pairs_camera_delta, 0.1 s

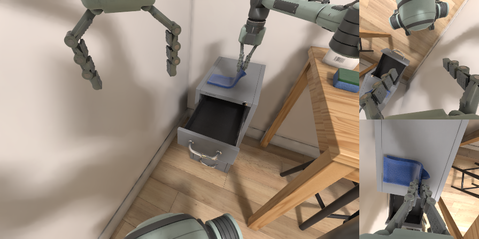R 274 -229 705, 0 69 73, 89 33 -31, 6. L -76 -71 283, 0 71 71, -94 24 -24, 116. Camera 1050, 0 -71 -71

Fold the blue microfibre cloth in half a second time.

R: position x=-24 y=-11 z=+5 rotation rx=+2.5 ry=+0.4 rz=-0.4 grip=-6 | L: position x=+0 y=+0 z=+0
